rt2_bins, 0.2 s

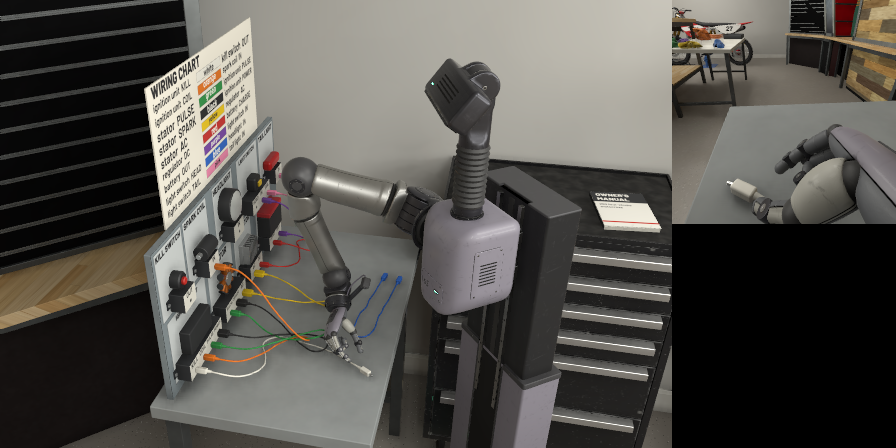R 252 -119 39, -31 66 -68, 91 42 0, 17, tips 13 19 104, 13 60 106, 6 37 62, -8 34 55. Base. Camera 809 1054 1122, -35 -80 -49, -91 40 -1

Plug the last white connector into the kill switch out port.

0 124 137 119 128 128 126 199 128 128 128 128 128 128 128 128 128 128 128 128 128 128 128
